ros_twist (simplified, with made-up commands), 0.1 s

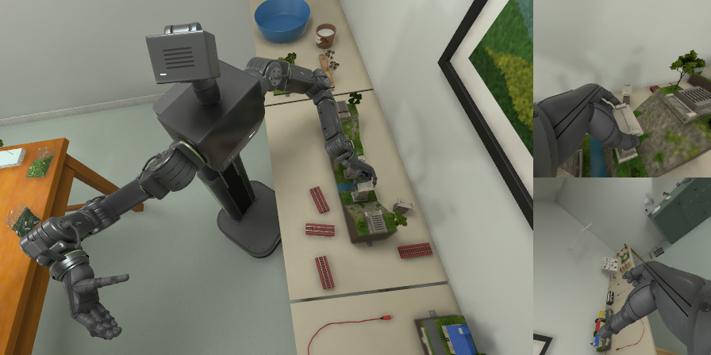R 264 -491 598, 88 47 -10, 44 -87 -22, 81, tips 13 -10 103, 18 89 104, 3 90 105, -11 90 102, -24 88 86. L 516 209 152, 45 -48 -75, -72 -69 1, 36, tips 13 -7 105, 12 -72 105, 6 -38 53, -8 -36 47, -18 -35 43. Base. Camera 530 -290 1115, -33 29 -90, 80 59 -10

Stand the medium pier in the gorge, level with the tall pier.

right_twist: {linear: {x: 0.000, y: 0.000, z: 0.000}, angular: {x: 0.00, y: 0.00, z: 0.00}}
right_gripper: {position: 0.081}
right_thumb: {thumb_x: 0.000, thumb_y: 0.000, thumb_z: 0.000}
right_index: {index_x: 0.000, index_y: 0.000, index_z: 0.000}
right_middle: {middle_x: 0.000, middle_y: 0.000, middle_z: 0.000}
right_ring: {ring_x: 0.000, ring_y: 0.000, ring_z: 0.000}
right_little: {little_x: 0.000, little_y: 0.000, little_z: 0.000}
left_twist: {linear: {x: 0.000, y: 0.000, z: 0.000}, angular: {x: 0.00, y: 0.00, z: 0.00}}
left_gripper: {position: 0.036}
left_thumb: {thumb_x: 0.000, thumb_y: 0.012, thumb_z: 0.000}
left_index: {index_x: -0.009, index_y: -0.012, index_z: 0.000}
left_middle: {middle_x: 0.000, middle_y: 0.000, middle_z: 0.000}
left_ring: {ring_x: 0.000, ring_y: 0.000, ring_z: 0.000}
left_little: {little_x: 0.000, little_y: 0.000, little_z: 0.000}
cmd_vel: {linear: {x: 0.000, y: 0.000}, angular: {z: 0.00}}
